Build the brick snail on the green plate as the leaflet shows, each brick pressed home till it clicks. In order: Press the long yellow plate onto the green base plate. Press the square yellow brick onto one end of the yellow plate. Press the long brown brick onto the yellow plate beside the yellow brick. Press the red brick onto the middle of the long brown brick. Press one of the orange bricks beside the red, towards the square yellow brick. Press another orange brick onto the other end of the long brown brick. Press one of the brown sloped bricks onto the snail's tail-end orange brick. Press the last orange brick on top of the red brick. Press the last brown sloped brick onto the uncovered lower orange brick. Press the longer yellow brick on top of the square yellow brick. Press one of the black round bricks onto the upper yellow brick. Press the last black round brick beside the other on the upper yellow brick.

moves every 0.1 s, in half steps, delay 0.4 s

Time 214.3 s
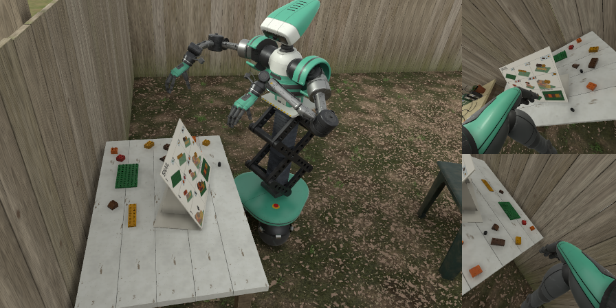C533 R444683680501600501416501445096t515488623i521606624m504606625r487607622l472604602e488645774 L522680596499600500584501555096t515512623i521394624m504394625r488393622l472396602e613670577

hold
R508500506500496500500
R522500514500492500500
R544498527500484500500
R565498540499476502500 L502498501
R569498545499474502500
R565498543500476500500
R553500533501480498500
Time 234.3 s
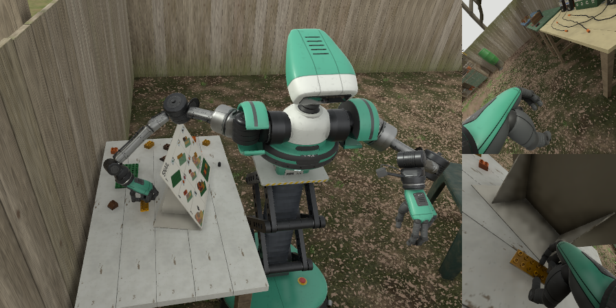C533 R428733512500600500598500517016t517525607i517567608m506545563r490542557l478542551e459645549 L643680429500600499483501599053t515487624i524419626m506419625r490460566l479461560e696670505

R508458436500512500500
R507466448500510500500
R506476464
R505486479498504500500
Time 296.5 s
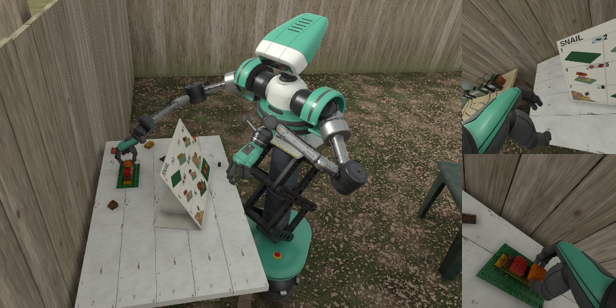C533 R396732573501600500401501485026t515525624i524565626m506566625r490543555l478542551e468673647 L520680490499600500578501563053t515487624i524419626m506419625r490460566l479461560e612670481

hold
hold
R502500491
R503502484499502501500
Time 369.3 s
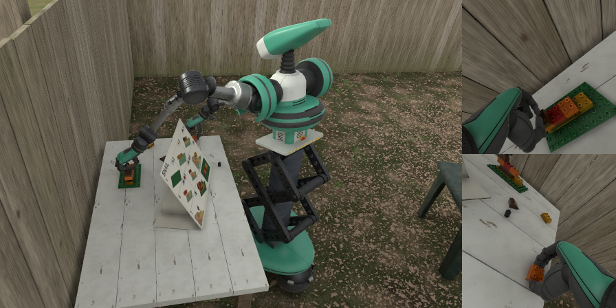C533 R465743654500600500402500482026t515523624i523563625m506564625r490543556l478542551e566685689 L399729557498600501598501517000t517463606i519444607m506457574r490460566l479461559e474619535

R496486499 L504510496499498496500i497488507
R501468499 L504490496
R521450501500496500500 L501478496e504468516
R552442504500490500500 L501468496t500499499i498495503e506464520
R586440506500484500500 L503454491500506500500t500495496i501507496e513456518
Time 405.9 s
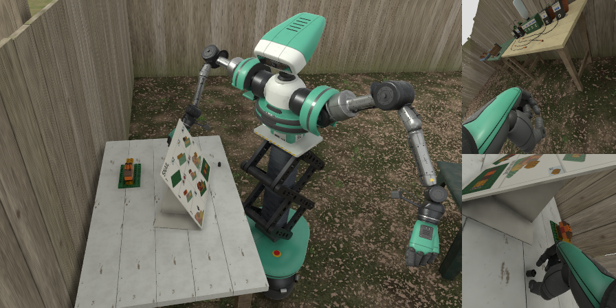C533 R447741613477597511454500411016t515524624i515568626m506544574r490540566l479539559e487642694 L648704421500600500541500591000t517463606i518443608m506457574r490460566l479461559e639603503

Rt500505500i501494500
Rt500505500i501494500
Rt500504499i500495499
Rt500510497i501489496m500500498r500500498l500500498
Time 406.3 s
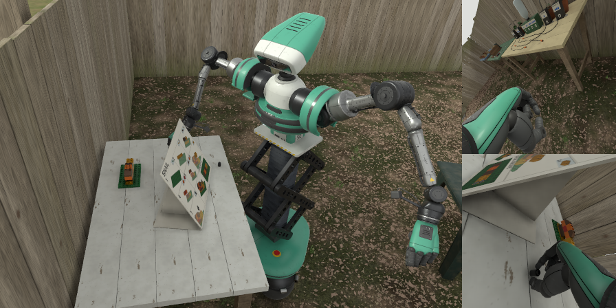C533 R447742613477597511455500411007t515530625i516560626m506544574r490540566l479539559e486643693 L648704421500600500541500591000t517463606i518443608m506457574r490460566l479461559e639603503

Rt501516494i502483493m500500497r500500497
Rt502518494i503483493m500500497l500500497
R500498500t502519494i503482493m500500497r500500497
R500484500m500500497r500500497l501500498
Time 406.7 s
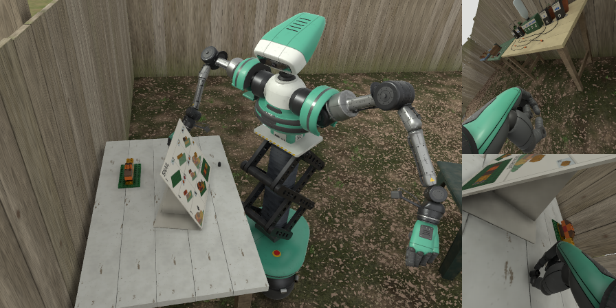C533 R447742613477597511455500411004t515532625i516558626m506544574r490540565l479539559e486643693 L648704421500600500541500591000t517463606i518443608m506457574r490460566l479461559e639603503

R496470499500498500500m500500497l501501498
R480456489500492500500m500500497r500500497l500501498
R460448478500486500500
R433452467500478500500m500500497r500501497l500500498
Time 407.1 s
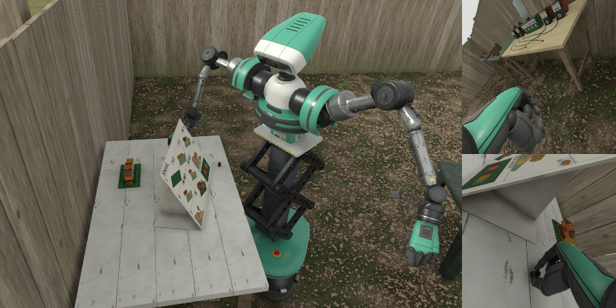C533 R447741614477597511454500411003t515533624i516557626m506544570r490540562l479539556e486642694 L648704421500600500541500591000t517463606i518443608m506457574r490460566l479461559e639603503

R411464454500470500500
R400472449499466501500m500500497l500501498
R398474448499466501500m500500497r499501499l500501498
R398474448499464501500
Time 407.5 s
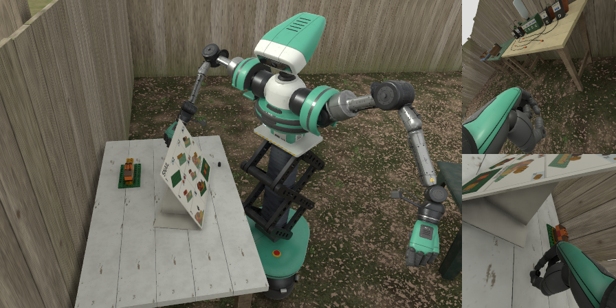C533 R439732609476597509463500407003t515533624i516557626m506544567r491540559l479540554e486640693 L648704422500600500541500591000t517463606i518443608m506457574r490460566l479461559e639603504

R398472445499462501500e451564432
R402476449499464501500m500501499r500501499
R410482453499468501500
R427496464499474501500
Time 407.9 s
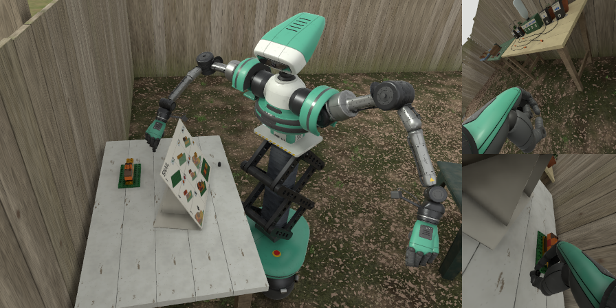C533 R417727598474597503487499401003t515533624i516557626m506544564r490541557l478541551e477652684 L648704422500600500541500591000t517463606i518443608m506457574r490460566l479461559e639603503

R441508472499480501500
R463516484500488503500
R483520492501494501500
R494514500
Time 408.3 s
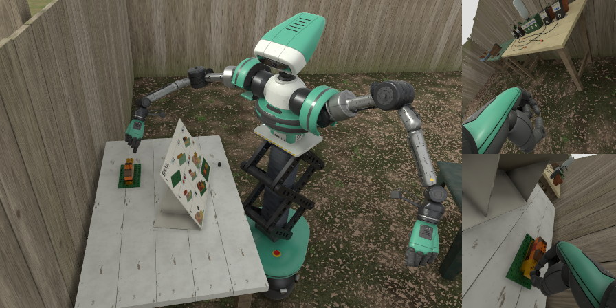C533 R398723587475597495511498401003t515533624i516557626m506545563r490542556l478541551e468663666 L648704421500600500541500591000t517463606i518443608m506457574r490460566l479461559e639603503

hold
R499502501
hold
hold
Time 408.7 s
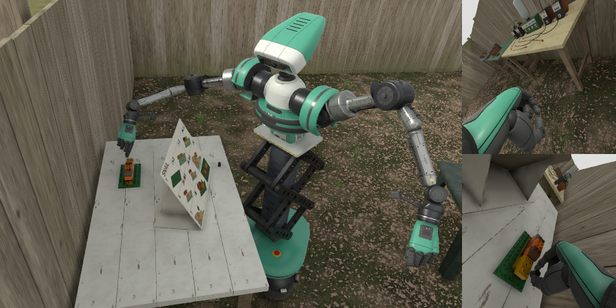C533 R393726585475597493517498402003t515533624i516557626m506545563r490542556l478541551e465667658 L648704421500600500541500591000t517463606i518443608m506457574r490460566l479461559e639603503

hold
hold
R504502501
R507504501500498497500
R506506503
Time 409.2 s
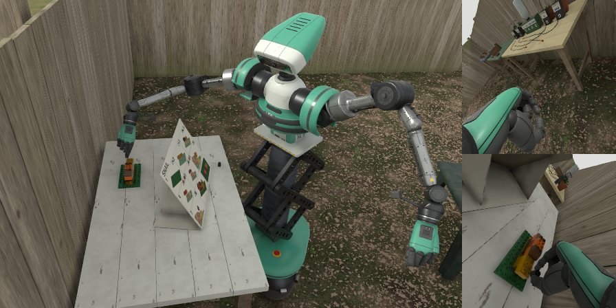C533 R393727585475597494517498402003t515533624i516557626m506545563r490542556l478541551e465667658 L648704421500600500541500591000t517463606i518443608m506457574r490460566l479461559e639603503

R503508500
R500508500
R497508497
R496506496
R496506496
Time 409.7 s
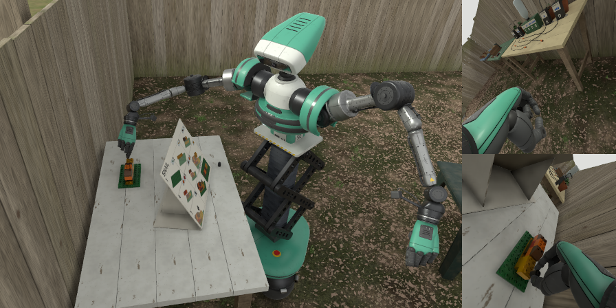C533 R394728585476597493518498402003t515533624i516557626m506545563r490542556l478541551e466667658 L648704421500600500541500591000t517463606i518443608m506457574r490460566l479461559e639603503

R497504497501500499500
hold
R500502500500500500500
R500502500
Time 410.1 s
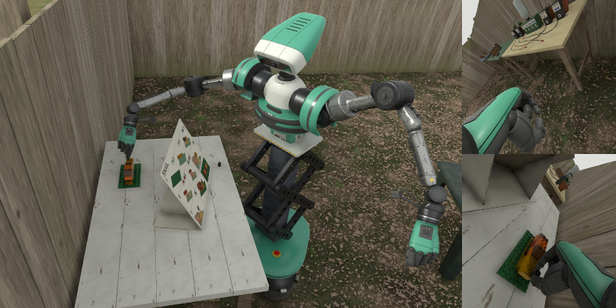C533 R394729585476597493518498402003t515533624i516557626m506545563r490542556l478541551e465668656 L648704422500600500541500591000t517463606i518443608m506457574r490460566l479461559e639603503

hold
hold
R500504500
R501506501t503518494r500501499
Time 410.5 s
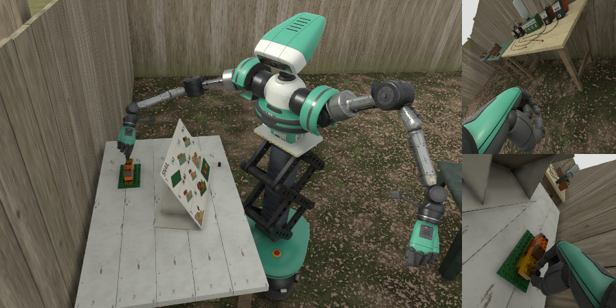C533 R393729585477597494518498402003t515533624i516557626m506545563r490542556l478541551e465668656 L648704421500600500541500591000t517463606i518443608m506457574r490460566l479461559e639603503

hold
R501506501
hold
hold
R500508500
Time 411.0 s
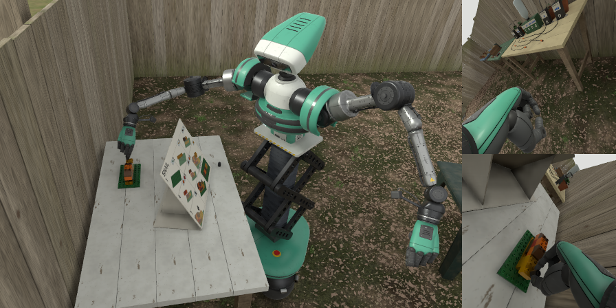C533 R394729585476597493518498402003t515533624i516557626m506545563r490543556l478541551e465668656 L648704422500600500541500591000t517463606i518443608m506457574r490460566l479461559e639603503

hold
hold
hold
R501506501
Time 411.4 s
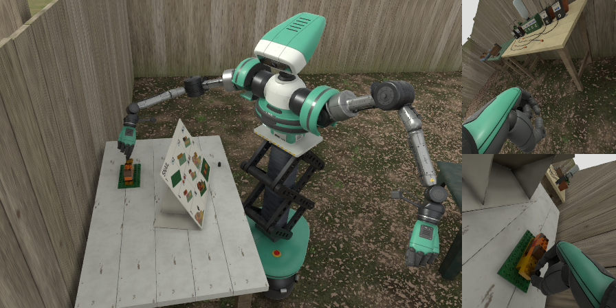C533 R394730585476597493518498402003t515533624i516557626m506545563r490543556l478541551e465668656 L648704422500600500541500591000t517463606i518443608m506457574r490460566l479461559e639603503

hold
R500508500
hold
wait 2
R500502500t502509497i502491497
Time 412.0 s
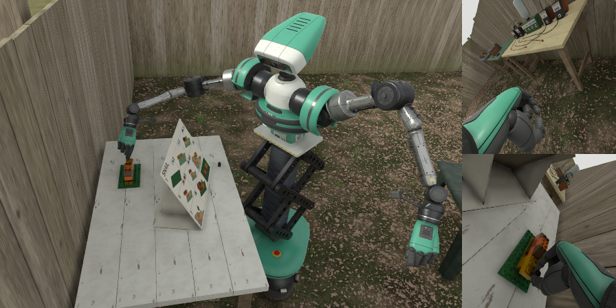C533 R394730585476597493518498402003t515533624i516557626m506545563r490543556l478541551e465669656 L648704422500600500541500591000t517463606i518443608m506457574r490460566l479461559e639603503

Rt500501500i500500501
Rt500499500i500501500
R501498501t500499500i500501500
R501480501t500498500i500502499
R504458504t500498499i499503499
R523434514t500493500i499510499m500499504r500498504l500500502
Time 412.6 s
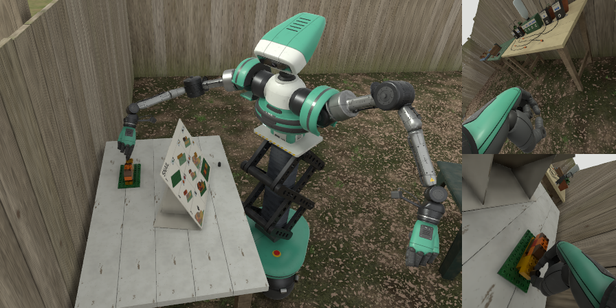C533 R394730585477597493518498402005t515531625i516558627m506545563r490543556l478541551e465669656 L648704421500600500541500591000t517463606i518443608m506457574r490460566l479461559e639603503

R547422528500498500500t500488500i499514500l500499503
R573422545t500491500m500499508r500498507l500498506
R593430555500496500500t500496500i500506500m500500505
R602438561m500500506r500499504l500500503
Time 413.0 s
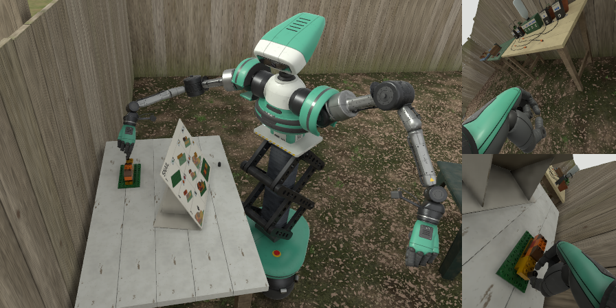C533 R394725585476597494518498402009t515529624i516561626m507545563r490543556l478541551e466665661 L648704421500600500541500591000t517463606i518443608m506457574r490460566l479461559e639603504

R606442562501496499500m500500504r500500502l501500502
R608452563500492497500r500500502
R608468566500488497500r500500502l501499502e581412568
R601510571501480499500e575436552
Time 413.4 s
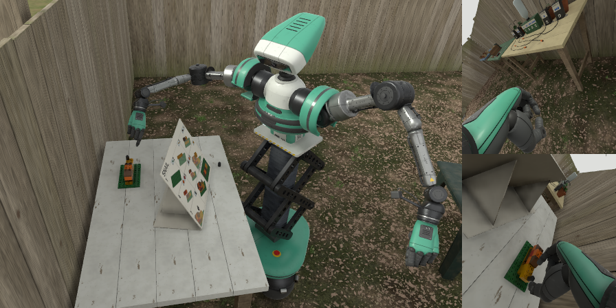C533 R411709595475597494520498402024t515520624i515574626m507544570r490540563l478539557e475652682 L648704422500600500541500591000t517463606i518443608m506457574r490460566l479461559e639603504

R588548573500472500500e562454534
R575584569501464499500e537480519
R569598558501462499500
R580592532501458499500
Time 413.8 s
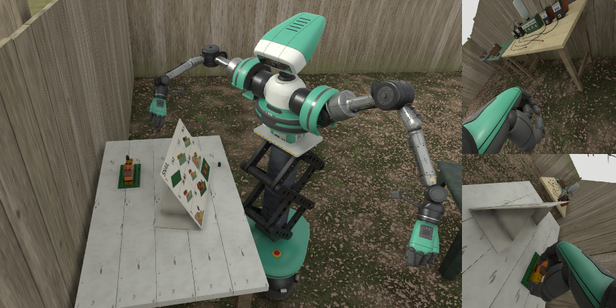C533 R433701608476597492526499403024t515520624i515574625m507544574r490540565l479539559e491634696 L648704421500600500541500591000t517463606i518443608m506457574r490460566l479461559e639603503

R598578507501458499500
R610554477500460500500
R615532454500464500500
R617522440501464499500
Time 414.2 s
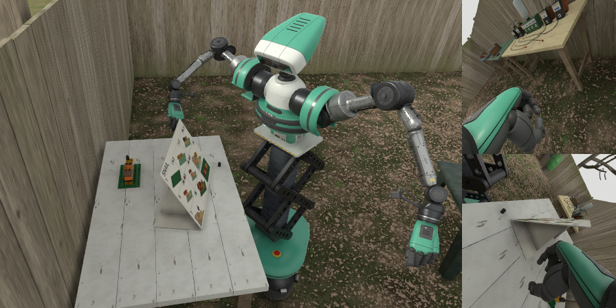C533 R449718621478597487549499413024t515520624i515574625m507544574r490540566l479539559e496632699 L648704421500600500541500591000t517463606i518443608m506457574r490460566l479461559e639603504

R614518437501466499500
R609516440500468500500
R602516445500472500500
R585518454500476500500
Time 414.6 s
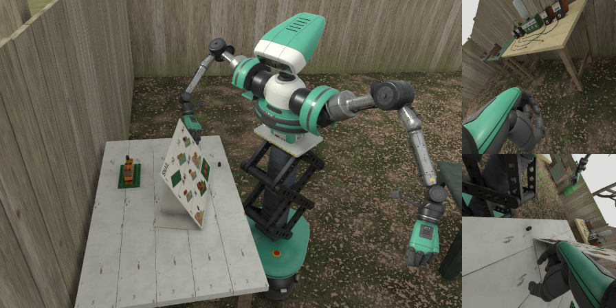C533 R473728615483597481572499430024t515520624i515574625m507544574r490540566l479539559e493634697 L648704422500600500541500591000t517463606i518443608m506457574r490460566l479461559e639603504

R564522464500482500500
R540522478499488499500
R521520490499494499500
R508514497
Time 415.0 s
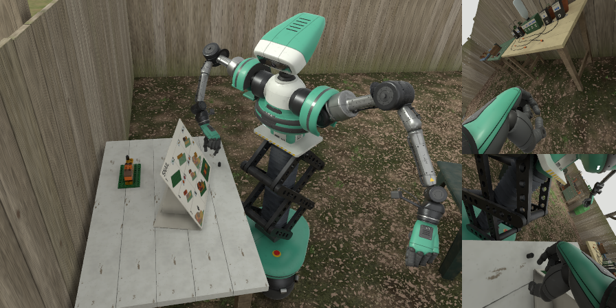C533 R495732602487597479586500448024t515520624i515574625m507544574r490540566l479539559e485643692 L648704422500600500541500591000t517463606i518443608m506457574r490460566l479461559e639603504

hold
R500500500
hold
hold
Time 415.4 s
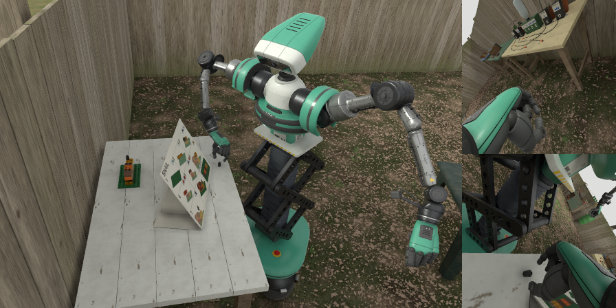C533 R503736598489597477589499455024t515520624i515574625m507544574r490540566l479539559e481648689 L648704421500600500541500591000t517463606i518443608m506457574r490460566l479461559e639603504

hold
R497506500t500505500i500495500
R496514499
R497522500t500505500i500495500
R497524500499498501500t500505500i500495500
R497522500t500504500i500495500
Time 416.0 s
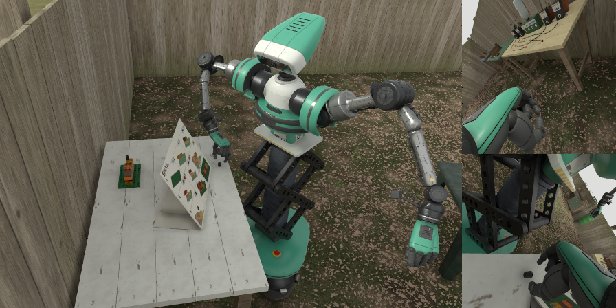C533 R503737598489597477589499455022t515521624i515573625m507544574r490540566l479539559e481649689 L648704421500600500541500591000t517463606i518443608m506457574r490460566l479461559e639603504

R500516500t500504500i500495500
Rt500504500i500494500
Rt500504500i500495500
Rt500504500i501494500
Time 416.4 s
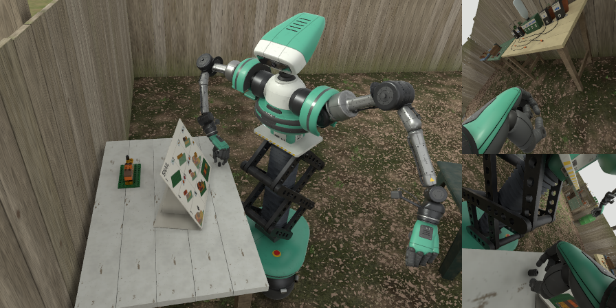C533 R502742598489597477590500456013t515528624i515566626m507544574r490540566l479539559e480651688 L648704421500600500541500591000t517463606i518443608m506457574r490460566l479461559e639603503

Rt500505500i501494500
Rt500501500i500498500
Rt501507498i501493497m500500499r500500499
Rt501514495i502487494m500500497r500500497l500500498
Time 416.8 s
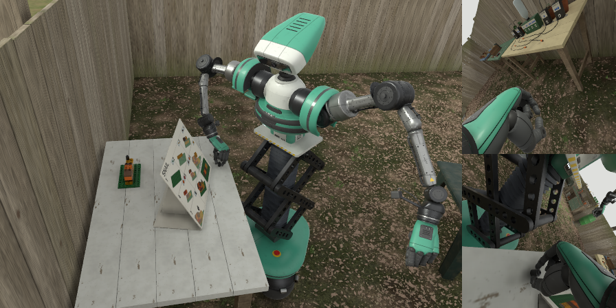C533 R502743598489597477590500456006t515532625i515561626m507544574r490540566l479539559e480652688 L648704421500600500541500591000t517463606i518443608m506457574r490460566l479461559e639603503

Rt502518493i503483493l501500497
R500498500m500500497r500500497
R500484500t502517494m500500497r500500497l501501497
R499464501m500500497
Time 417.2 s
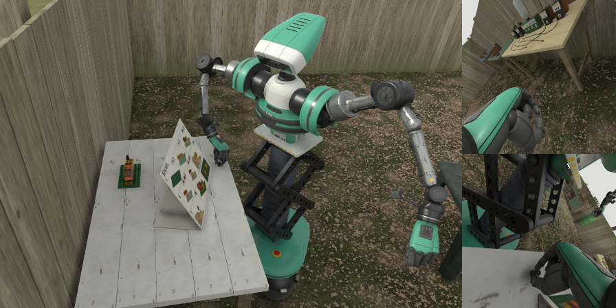C533 R502743598489597477590500456003t515533625i516559625m507544573r490540565l479539559e480652688 L648704421500600500541500591000t517463606i518443608m506457574r490460566l479461559e639603503

R489438506500502500500i503483494m500500497r500500497l500500498
R476420513500504500500m500500497r500500497l500500498
R446422534500508500500
R417436550501512499500m500500497r499501498l500501498
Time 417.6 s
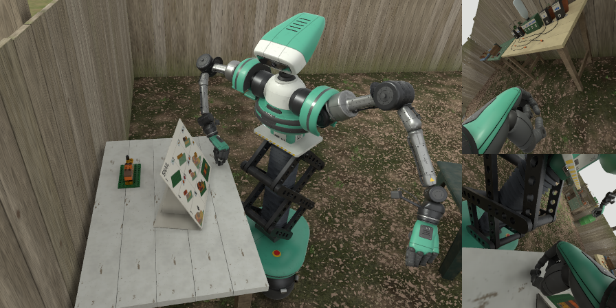C533 R502739598489597477590500456003t515534624i516559625m507544569r491540561l479540555e481650689 L648704421500600500541500591000t517463606i518443608m506457574r490460566l479461559e639603503

R396452564501516499500e553452531
R387464567500516500500m500500497r499501499
R386470568500518500500m500501498r500501499l500501499
R387474567500518500500
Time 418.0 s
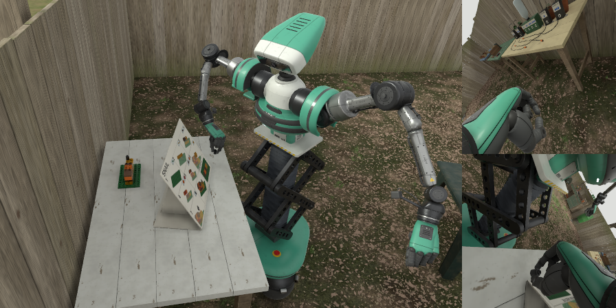C533 R491724605487597478587500451003t515534624i516559625m507544566r491540558l479540553e489636695 L648704421500600500541500591000t517463606i518443608m506457574r490460566l479461559e639603503

R386474563500516500500
R383478557500514500500r500501499l500501499
R376490532500512500500
R373502504500508500500
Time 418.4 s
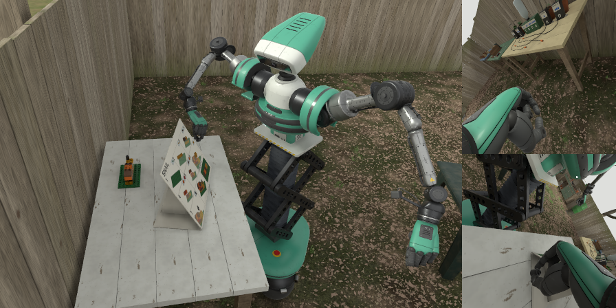C533 R468717619485597479580499440003t515534624i516559625m507545563r490541557l478541552e497631699 L648704422500600500541500591000t517463606i518443608m506457574r490460566l479461559e639603503

R375518475
R378528454501500501500
R382532441501498501500
R385532441501496501500
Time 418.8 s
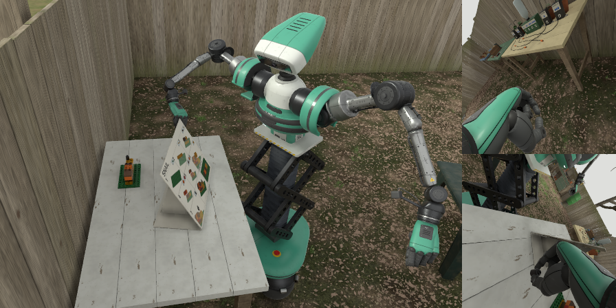C533 R442715626484597479575498434003t515534624i516559625m507545563r490542556l478542551e490637696 L648704422500600500541500591000t517463606i518443608m506457574r490460566l479461559e639603503

R395530445
R407528450
R417524449501506501500
R422518434501520501500
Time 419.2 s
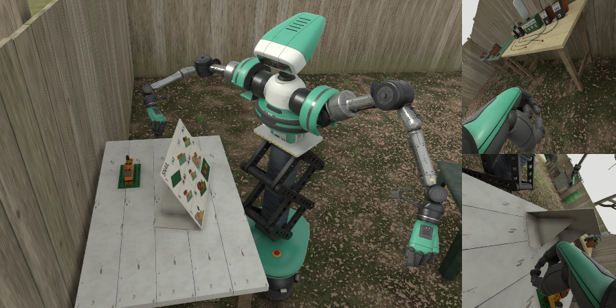C533 R417721616485597479576498435003t515534624i516559625m507545563r490542556l478542551e473655678 L648704422500600500541500591000t517463606i518443608m506457574r490460566l479461559e639603503

R439510428501534501500
R473498439503542503500e499496499
R500488453502546504500e513490568
R517484461500548503500
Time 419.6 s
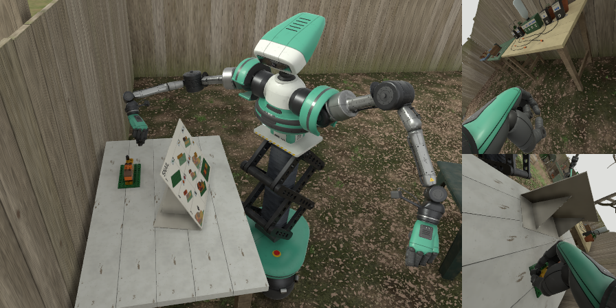C533 R399726605484597480572497431003t515534624i516559625m507545563r490542556l478542551e463663652 L648704422500600500541500591000t517463606i518443608m506457574r490460566l479461559e639603503

R523482458499550501500
R524492460497546500500
R519504466497540500500
R514516477497526500500
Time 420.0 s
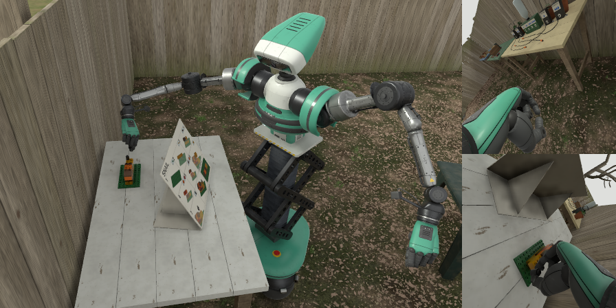C533 R396724594478597487547499412003t515534624i516559625m507545563r490542556l478542551e464662657 L648703422500600500541500591000t517463606i518443608m506457574r490460566l479461559e639603503

R507520487499512501500
R503518497499504501500
hold
hold
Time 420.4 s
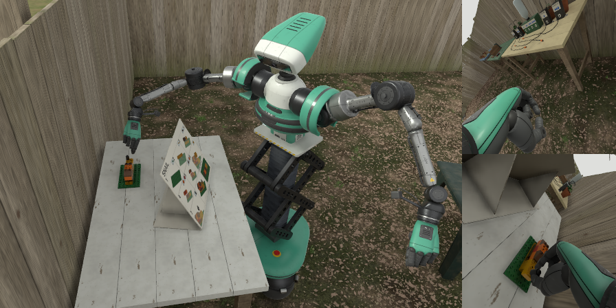C533 R400724587475597493520498402003t515534624i516559625m507545563r490542556l478542551e467661665 L648704421500600500541500591000t517463606i518443608m506457574r490460566l479461559e639603503

R500498500500500500500
hold
hold
hold
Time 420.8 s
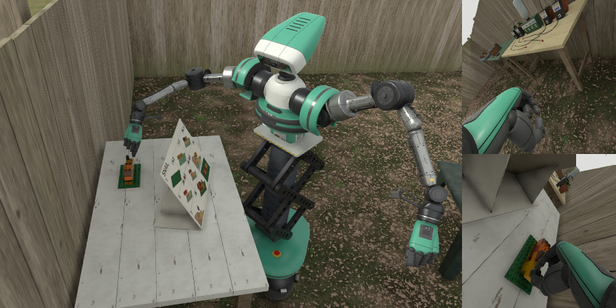C533 R400727587475597493518498402003t515534624i516559625m507545563r490542556l478542551e467661665 L648704421500600500541500591000t517463606i518443608m506457574r490460566l479461559e639603503

R494502497503500500500
R489506495504500498500
R490508496
R493510499
R496508499
R497508497
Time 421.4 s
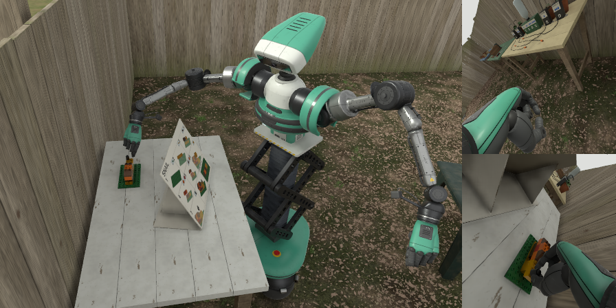C533 R399727587475597494518499402003t515534624i516559625m507545563r490542556l478542551e466662663 L648704422500600500541500591000t517463606i518443608m506457574r490460566l479461559e639603503

R498506496
R498506496
hold
hold
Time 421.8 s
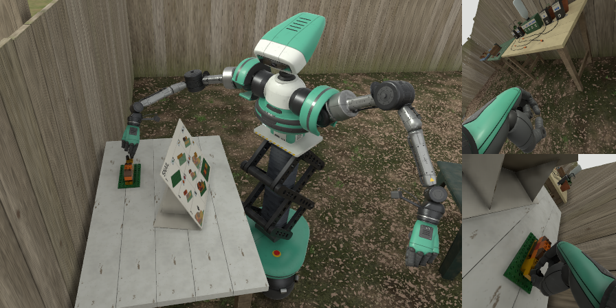C533 R398729586476597495518499402003t515534624i516559625m507545563r490542556l478542551e466663661 L648704422500600500541500591000t517463606i518443608m506457574r490460566l479461559e639603503

Rt503516495r500501500
hold
hold
R500504500
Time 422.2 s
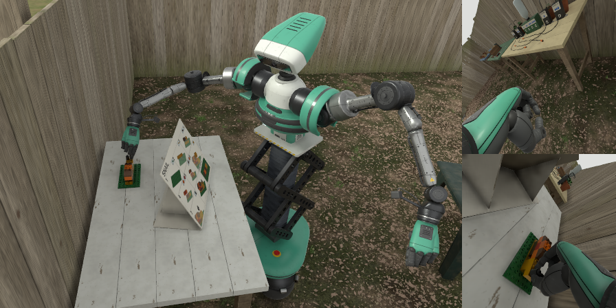C533 R398730586475597495518499402003t515534624i516559625m507545563r490542556l478542551e465663661 L648704421500600500541500591000t517463606i518443608m506457574r490460566l479461559e639603503

R499504501
R499506501
hold
hold
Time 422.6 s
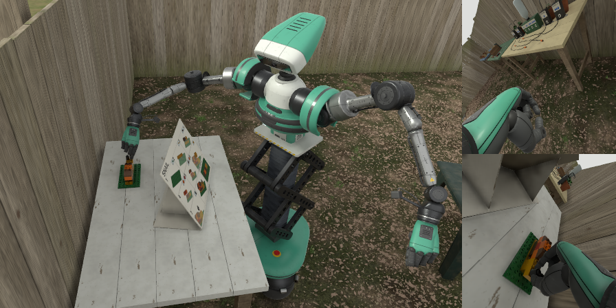C533 R398730586475597495518499402003t516533624i516558625m507545563r490543556l478542551e465663661 L648704421500600500541500591000t517463606i518443608m506457574r490460566l479461559e639603503

hold
R499508501
hold
hold
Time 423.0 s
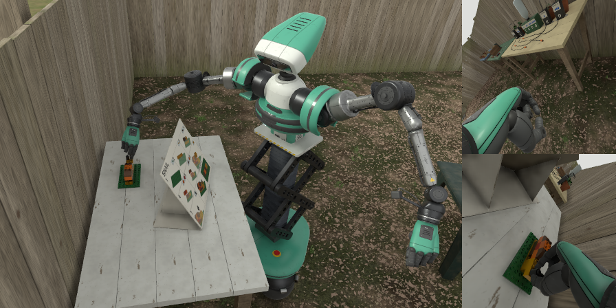C533 R398730586475597495518499402003t516533624i516558625m507545563r490543556l478542551e465663661 L648704421500600500541500591000t517463606i518443608m506457574r490460566l479461559e639603503

hold
hold
hold
hold
